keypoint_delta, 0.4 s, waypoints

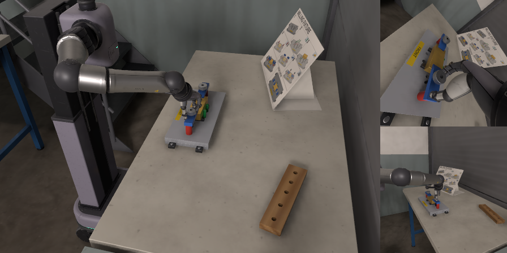R -26 717 1014, 0 100 1, 57 -1 82, 50, tips 12 9 105, 20 73 105, 5 70 105, -8 34 56. Base. Camera 1700, -2 61 79, 100 4 0

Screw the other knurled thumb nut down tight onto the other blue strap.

R503501471505501506498501495t500499500i498490500m500498500r500500500 B500500500
